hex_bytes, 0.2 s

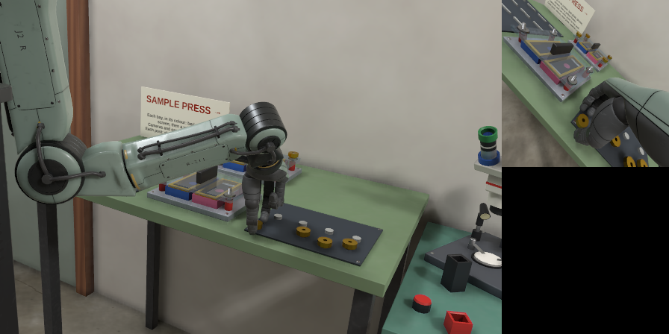R 46 411 910, 0 100 2, 23 -2 97, 40, tips 19 26 149, 31 86 150, 8 85 150, -13 48 80. Camera 431, 3 31 95, 100 -8 0

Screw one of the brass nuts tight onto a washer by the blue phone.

800800800800800800B807FE84D7FF8017C28058007C1800800800800
